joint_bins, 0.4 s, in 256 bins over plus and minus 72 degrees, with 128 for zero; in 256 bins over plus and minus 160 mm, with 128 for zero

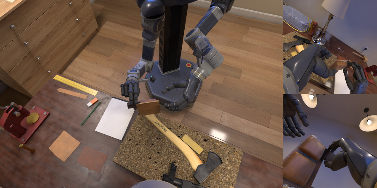R joints 56 19 -20 106 100 -14 -83, 532 -454 954, 96 -28 -7, 7 -2 100, 33, tips 16 24 124, 23 71 125, 6 72 125, -10 43 56, -22 42 51. L joints -52 85 42 44 -4 -63 35, 569 -328 988, -21 -88 -42, -98 21 6, 46, tips 15 -16 124, 21 -77 125, 4 -77 126, -12 -78 122, -28 -80 109. Torso joints 345. Camera 907 -488 1633, -52 10 -85, 30 95 -8

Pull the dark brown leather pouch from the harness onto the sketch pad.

128 128 128 128 129 127 128 47 128 128 128 128 128 128 128 128 128 128 128 128 128 128 128 128 128 127 126 127 129 129 113 128 125 128 128 129 128 128 130 127 128 130 128 128 131 128 128
